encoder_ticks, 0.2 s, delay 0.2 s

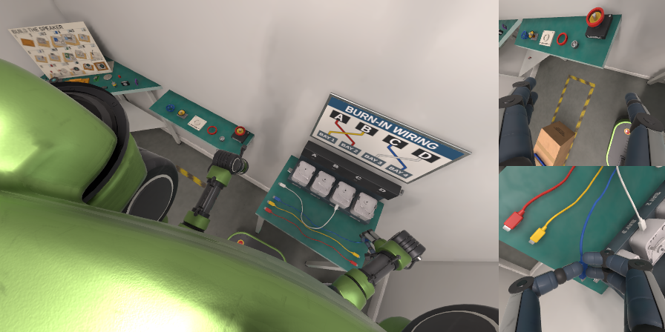R joints 33 -8 93 -14 -85 -79, 381 -380 81, 33 29 -90, 60 67 43, 1, tips 0 -7 126, 12 10 131, -12 12 132. L joints 4 -22 117 11 -71 81, 416 290 181, 37 51 -77, 19 -86 -48, 126, tips 0 75 145, 12 -74 147, -12 -74 147. Torso joints 814. Base. Camera 86 28 998, 38 20 -90, 46 -89 0
2426,1956,3110,1883,1079,1151,1,0,-7,126,12,10,131,-12,12,132,2091,1797,3382,2175,1235,2971,126,0,75,145,12,-74,147,-12,-74,147,814,0,0,2048

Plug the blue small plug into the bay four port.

2454,1980,3077,2013,1132,911,0,0,3,119,12,-2,124,-12,-1,123,2090,1797,3382,2175,1235,2971,126,0,75,145,12,-74,147,-12,-74,147,814,0,0,2048
